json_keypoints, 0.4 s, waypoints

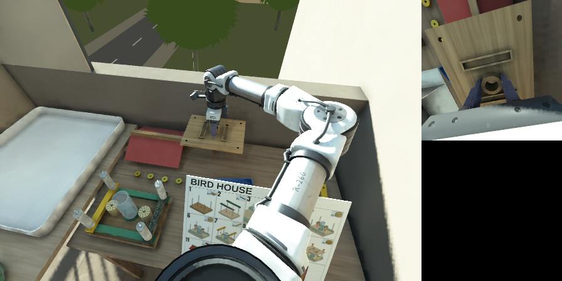R 817 39 180, 0 1 -100, 99 -10 0, 39. Base. Camera 249 6 719, 68 6 -73, 9 -100 0
{"arm": {"points": [817.3, 38.1, 299.7, 787.8, 41.9, 179.7, 847.0, 36.0, 179.7]}, "base": [0.0, 0.0, 0.000]}

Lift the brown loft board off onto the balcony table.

{"arm": {"points": [818.5, 32.0, 199.1, 794.6, 34.6, 79.0, 843.9, 29.8, 79.3]}, "base": [0.1, 0.0, 0.000]}
